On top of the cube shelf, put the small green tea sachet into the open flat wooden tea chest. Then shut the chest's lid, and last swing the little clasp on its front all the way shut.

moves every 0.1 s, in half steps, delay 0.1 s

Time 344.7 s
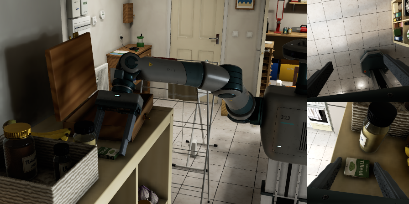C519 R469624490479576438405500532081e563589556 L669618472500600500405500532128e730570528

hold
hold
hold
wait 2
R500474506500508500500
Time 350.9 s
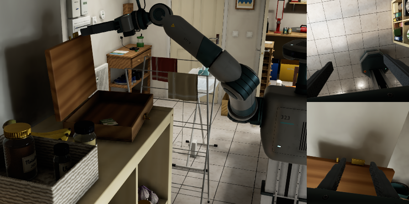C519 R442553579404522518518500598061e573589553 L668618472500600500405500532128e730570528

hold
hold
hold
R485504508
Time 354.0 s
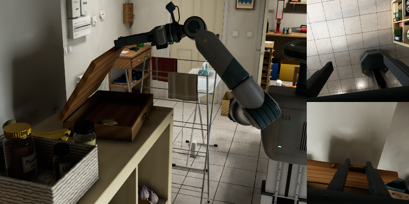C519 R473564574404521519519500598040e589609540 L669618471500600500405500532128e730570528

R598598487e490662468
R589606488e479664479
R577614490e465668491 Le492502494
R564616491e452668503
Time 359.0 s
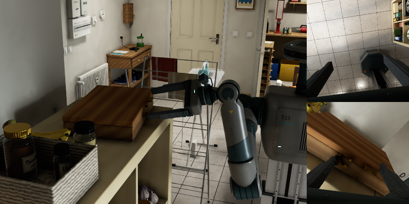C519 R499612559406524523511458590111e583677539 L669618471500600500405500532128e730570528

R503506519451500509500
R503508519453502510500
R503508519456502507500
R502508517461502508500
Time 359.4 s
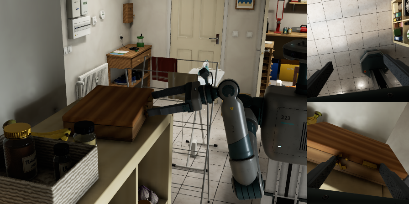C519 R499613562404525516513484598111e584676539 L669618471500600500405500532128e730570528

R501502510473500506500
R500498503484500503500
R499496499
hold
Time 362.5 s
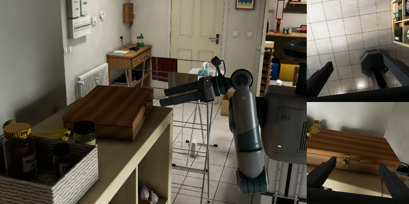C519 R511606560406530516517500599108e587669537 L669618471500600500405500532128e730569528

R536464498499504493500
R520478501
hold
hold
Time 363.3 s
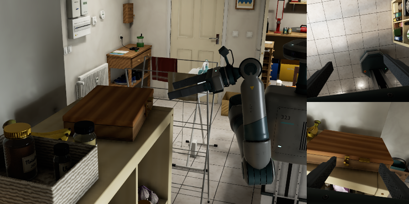C519 R517601559408534518519500598108e590659535 L669618471500600500405500532128e730569528

hold
hold
hold
hold
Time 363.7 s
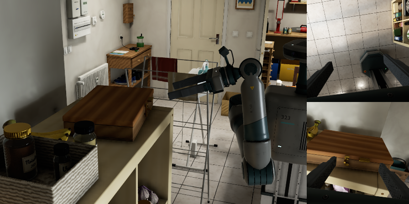C519 R517601559408534518519500598108e590660535 L669618471500600500405500532128e730569528

hold
hold
hold
hold
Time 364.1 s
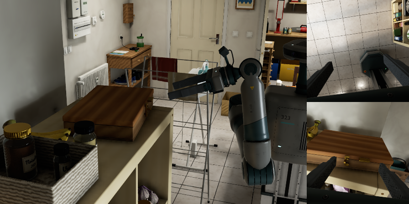C519 R517601559408534518519500598108e590660535 L669618471500600500405500532128e730569528

done
